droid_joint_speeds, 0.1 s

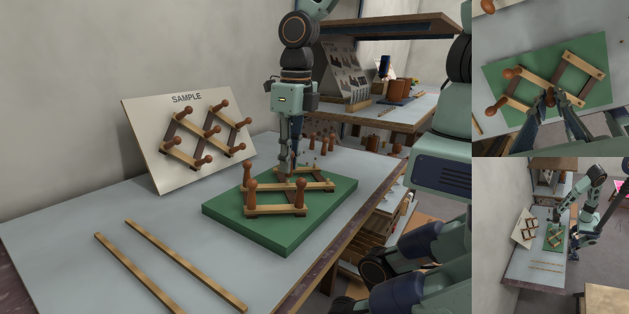R joints -63 21 -34 132 21 32 12, 329 183 833, 1 -1 -100, 1 -100 1, 19. Torso joints 291. Base. Camera 25 705 1073, 63 -69 -36, -74 -67 0

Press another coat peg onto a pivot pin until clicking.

[-0.01, 0.00, -0.01, -0.01, 0.00, 0.01, 0.01, 1.00, 0.000, 0.000, 0.000, 0.00]
